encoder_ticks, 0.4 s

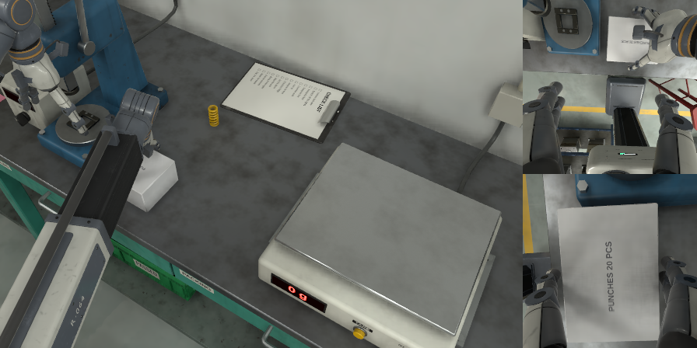R joints -23 89 174 18 -81 22, 596 147 62, 0 33 -94, 100 -1 0, 126, tips 0 -79 143, 12 78 144, -12 78 144. L joints 6 114 84 0 -114 84, 508 219 267, 0 0 -100, 0 -100 0, 126, tips 0 75 145, 12 -74 147, -12 -74 147. Torso joints 615. Camera 126 -505 961, 53 33 -78, 53 -85 1
1782,3059,174,2253,1125,2301,126,0,-79,143,12,78,144,-12,78,144,2117,3348,84,2048,747,3003,126,0,75,145,12,-74,147,-12,-74,147,615

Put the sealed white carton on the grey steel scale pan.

1781,3057,172,2250,1128,2304,126,0,-73,146,12,68,147,-12,77,145,2117,3348,84,2048,747,3003,126,0,75,145,12,-74,147,-12,-74,147,615
